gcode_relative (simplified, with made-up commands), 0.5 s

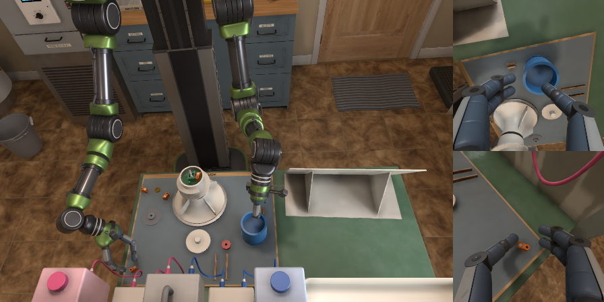R 721 -194 890, 62 45 -64, 73 -63 26, 32, tips 0 -25 145, 12 24 147, -12 24 146. L 582 266 969, 0 0 -100, 94 -33 0, 42, tips 0 30 145, 12 -29 147, -12 -29 147. Base. Camera 1101 234 1983, -60 -6 -80, 2 100 -9

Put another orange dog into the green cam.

T1 G91 G1 X-1.6 Y1.0 Z-13.4 A0.1 B0.2 C-0.2 S32.1
T2 G91 G1 X0.0 Y0.0 Z-0.4 A0.0 B0.0 C0.0 S41.6
